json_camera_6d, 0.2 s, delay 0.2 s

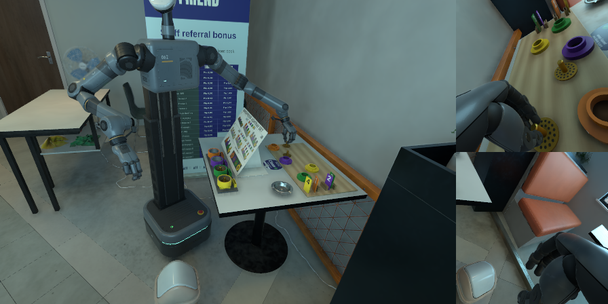R -402 93 982, -7 88 47, 70 38 -60, 34, tips 17 22 123, 26 72 125, 6 72 124, -13 40 67. L 416 -76 1622, -6 88 47, -64 -39 66, 6, tips 16 -33 124, 25 -59 125, 6 -54 124, -13 -40 66. Base. Camera 1484, 5 -88 -48
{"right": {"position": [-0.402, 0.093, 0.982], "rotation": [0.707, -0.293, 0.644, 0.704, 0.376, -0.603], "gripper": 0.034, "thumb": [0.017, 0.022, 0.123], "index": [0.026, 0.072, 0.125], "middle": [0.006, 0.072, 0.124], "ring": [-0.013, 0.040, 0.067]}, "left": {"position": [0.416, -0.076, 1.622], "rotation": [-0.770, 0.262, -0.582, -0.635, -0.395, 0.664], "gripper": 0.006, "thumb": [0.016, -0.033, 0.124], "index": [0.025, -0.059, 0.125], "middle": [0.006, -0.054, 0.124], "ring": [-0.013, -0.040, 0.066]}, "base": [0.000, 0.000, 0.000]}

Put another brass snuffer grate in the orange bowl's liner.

{"right": {"position": [-0.402, 0.093, 0.982], "rotation": [0.707, -0.293, 0.644, 0.704, 0.376, -0.603], "gripper": 0.035, "thumb": [0.017, 0.021, 0.123], "index": [0.026, 0.073, 0.125], "middle": [0.006, 0.072, 0.124], "ring": [-0.013, 0.040, 0.067]}, "left": {"position": [0.415, -0.087, 1.602], "rotation": [-0.787, 0.261, -0.559, -0.616, -0.398, 0.680], "gripper": 0.000, "thumb": [0.017, -0.043, 0.121], "index": [0.024, -0.052, 0.123], "middle": [0.006, -0.051, 0.122], "ring": [-0.013, -0.040, 0.061]}, "base": [0.000, 0.000, 0.000]}
